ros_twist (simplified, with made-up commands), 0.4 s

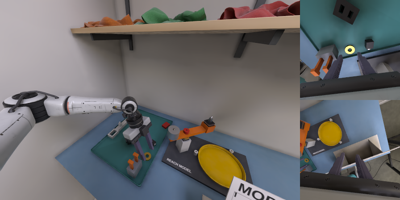R 334 -299 323, 0 0 -100, -65 -76 1, 40. L 412 130 54, -10 -32 -94, 95 -31 0, 54. Base. Camera 155 29 530, 80 27 -54, 32 -95 0

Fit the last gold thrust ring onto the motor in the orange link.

right_twist: {linear: {x: 0.000, y: 0.000, z: 0.000}, angular: {x: 0.00, y: 0.00, z: 0.00}}
right_gripper: {position: 0.040}
left_twist: {linear: {x: 0.004, y: -0.002, z: -0.068}, angular: {x: -0.02, y: -0.01, z: -0.02}}
left_gripper: {position: 0.054}
cmd_vel: {linear: {x: 0.000, y: 0.000}, angular: {z: 0.000}}
